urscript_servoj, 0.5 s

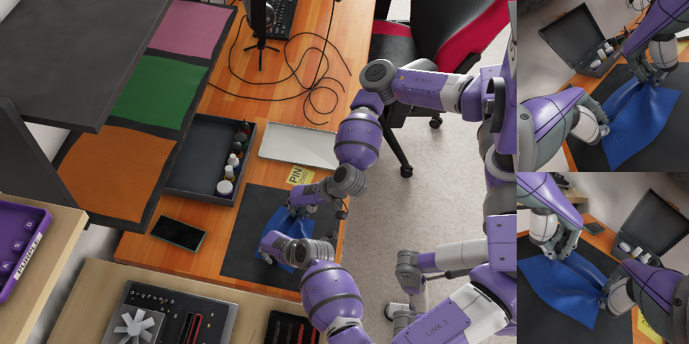R joints 98 31 -101 114 -156 80 -81, 482 -39 19, 2 2 -100, 100 -6 2, 0, tips 14 45 121, 16 59 124, 4 59 124, -12 56 121. L joints 93 47 -90 108 36 -47 52, 519 91 18, 2 -4 -100, -89 46 -4, 0, tips 17 -44 122, 22 -58 125, 4 -56 124, -12 -52 122. Torso joints 368. Base. Camera 447 596 1128, 14 -56 -82, -97 -22 -1
servoj([1.7187, 0.5442, -1.7603, 1.9893, -2.7191, 1.3994, -1.4204]) # right
rq_move(255) # right
set_thumb([0.014, 0.045, 0.121]) # right
set_index([0.016, 0.059, 0.124]) # right
set_middle([0.004, 0.059, 0.124]) # right
set_ring([-0.012, 0.056, 0.121]) # right
servoj([1.6196, 0.8130, -1.5690, 1.8827, 0.6241, -0.8243, 0.9052]) # left
rq_move(255) # left
set_thumb([0.017, -0.044, 0.122]) # left
set_index([0.022, -0.058, 0.125]) # left
set_middle([0.004, -0.056, 0.124]) # left
set_ring([-0.012, -0.052, 0.122]) # left
set_torso([0.368])
set_base([0.000, 0.000, 0.0000])

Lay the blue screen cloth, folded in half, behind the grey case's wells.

servoj([1.7341, 0.5495, -1.7499, 2.0073, -2.7003, 1.4142, -1.4263]) # right
set_thumb([0.020, 0.073, 0.105]) # right
set_index([0.019, 0.038, 0.115]) # right
set_middle([0.005, 0.051, 0.121]) # right
set_ring([-0.013, 0.056, 0.121]) # right
servoj([1.6360, 0.8208, -1.5617, 1.9021, 0.6452, -0.8433, 0.8982]) # left
set_thumb([0.020, -0.074, 0.105]) # left
set_index([0.019, -0.035, 0.114]) # left
set_middle([0.005, -0.046, 0.120]) # left
